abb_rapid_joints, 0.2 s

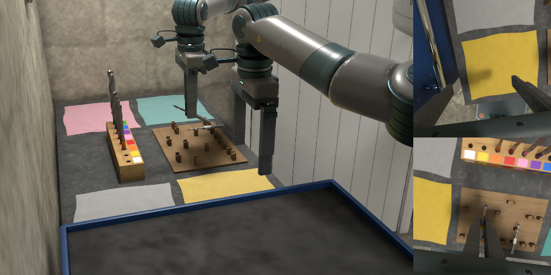R joints 71 15 -82 82 71 -90 51, 649 -28 932, 1 0 -100, 25 -97 0, 9. L joints 54 47 -60 115 69 -101 74, 531 263 954, 0 0 -100, 25 -97 0, 128. Torso joints 815. Camera 656 1120 1378, -4 -91 -41, -100 4 -1
T_ROB_R: MoveAbsJ [71.4,15.4,-81.6,81.9,71.0,-90.1,50.5], vmax, fine, tool0;
T_ROB_R: g_MoveTo 8.5;
T_ROB_L: MoveAbsJ [53.8,47.2,-59.9,115.4,68.9,-101.3,74.1], vmax, fine, tool0;
T_ROB_L: g_MoveTo 128.0;
Set_torso [815.2];

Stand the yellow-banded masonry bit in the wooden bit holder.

T_ROB_R: MoveAbsJ [71.1,17.6,-82.4,89.1,61.7,-84.4,56.0], vmax, fine, tool0;
T_ROB_R: g_MoveTo 0.0;
T_ROB_L: MoveAbsJ [53.8,47.2,-59.9,115.4,68.9,-101.2,74.1], vmax, fine, tool0;
